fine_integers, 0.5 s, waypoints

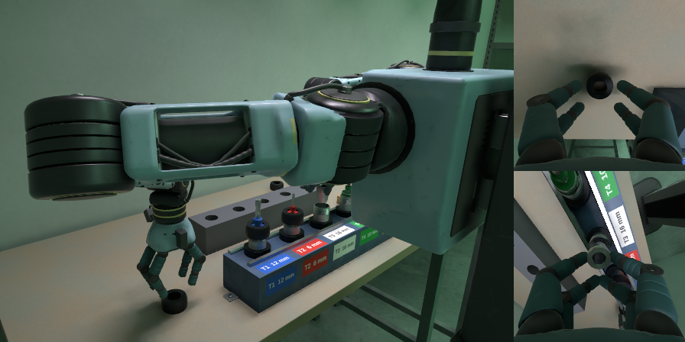R 341 -72 181, 0 0 -100, -91 42 0, 25, tips 18 -21 130, 19 20 131, -19 5 127, -19 -5 126. L 382 294 59, 0 0 -100, 0 -100 0, 46, tips 19 31 131, 19 -31 131, -19 -31 131, -19 31 131. Base. Camera -195 601 490, 71 -64 -31, -66 -75 2
34078,-7185,18062,-16835,26496,-1,2457,1818,-2072,13044,1857,2006,13060,-1857,543,12651,-1857,-537,12633,38202,29413,5915,31412,-37,62,4628,1869,3138,13124,1857,-3110,13119,-1857,-3052,13099,-1857,3063,13091,0,0,0

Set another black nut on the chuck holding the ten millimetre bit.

33991,-7244,15683,-16836,26500,-2,976,1820,-256,12420,1857,-978,11618,-1857,-887,11857,-1857,925,11818,38190,29355,2842,31412,-38,61,3963,1869,2538,13124,1857,-2510,13119,-1857,-2452,13099,-1857,2463,13091,0,-11,2
